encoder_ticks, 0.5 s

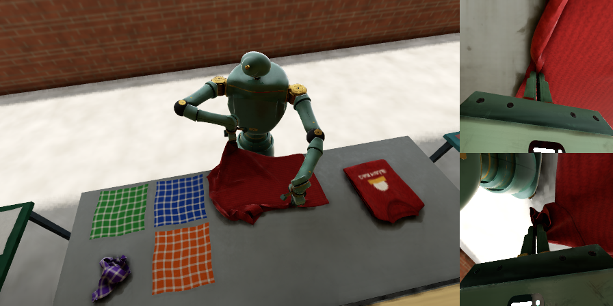R joints 111 32 -106 131 -110 96 -46, 331 -119 859, -19 -9 -98, 90 38 -21, 5. L joints 94 28 -85 45 115 -102 -17, 669 308 815, 0 1 -100, -91 -41 0, 4. Torso joints 223. Base. Camera 1270 144 1955, -60 -18 -78, -23 97 -4
3312,2409,842,3535,793,3143,1521,5,3115,2368,1077,2565,3356,890,1856,4,223,0,0,2048

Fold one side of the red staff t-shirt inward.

3306,2403,836,3519,789,3139,1514,6,3125,2356,1082,2537,3361,875,1847,6,223,0,0,2048
